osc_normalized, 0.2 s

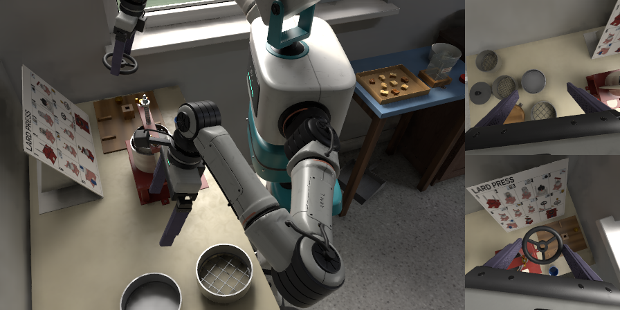R 509 -237 336, 32 0 -95, -17 -98 -6, 106. L 369 308 312, 34 7 -94, 21 -98 0, 128. Base. Camera 284 798 997, -8 -69 -72, -100 8 4

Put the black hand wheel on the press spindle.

[-0.096, 0.203, 0.156, 0.009, 0.010, 0.083, -0.41, 0.000, 0.000, 0.000, 0.000, 0.000, 0.000, -1.00, 0.000, 0.000, 0.000]
